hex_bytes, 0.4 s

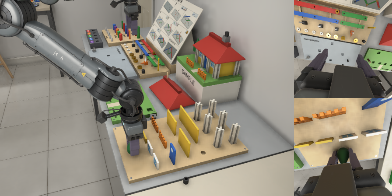R -52 595 604, 0 100 0, 30 0 -95, 37. L -80 415 1254, 0 100 0, 30 0 -95, 94. Base. Camera 611, 0 55 83, 100 1 0

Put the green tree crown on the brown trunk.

80B78E791800800800B6F800800800800800800000800800800
